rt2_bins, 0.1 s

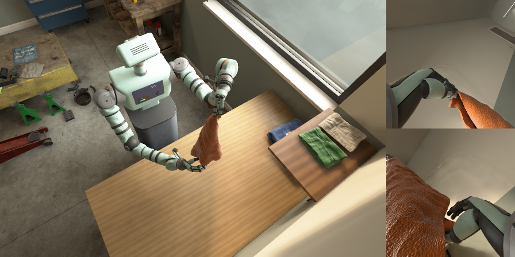R 589 72 333, 21 93 29, 80 -34 49, 38, tips 13 14 104, 18 64 105, 4 65 105. L 553 122 700, 59 -49 -64, -49 41 -77, 0, tips 13 -40 105, 18 -44 106, 2 -38 104. Base. Camera 864 -174 1342, -41 26 -88, 49 87 3

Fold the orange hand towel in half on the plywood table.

0 128 131 130 128 128 128 135 128 128 128 128 128 128 128 128 128 128 128 128 128 128 128 255 128 128 128 128 128 128 128 128 128 128 128 128
